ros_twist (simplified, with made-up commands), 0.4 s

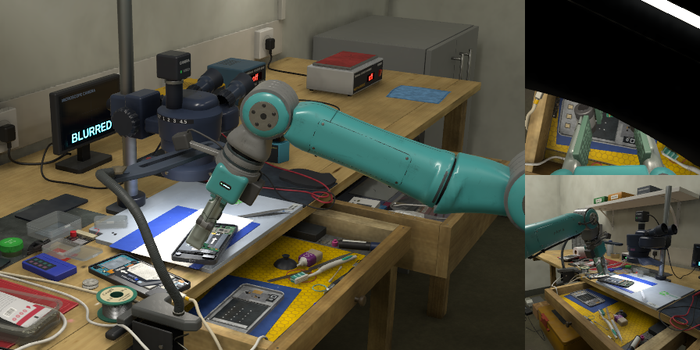R 1079 216 56, 44 13 -89, 28 -96 0, 18. Camera 401 1255 597, 45 -83 -34, -87 -49 2

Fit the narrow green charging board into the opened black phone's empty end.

twist: {linear: {x: 0.005, y: -0.005, z: 0.001}, angular: {x: 0.00, y: 0.00, z: 0.00}}
gripper: {position: 0.012}
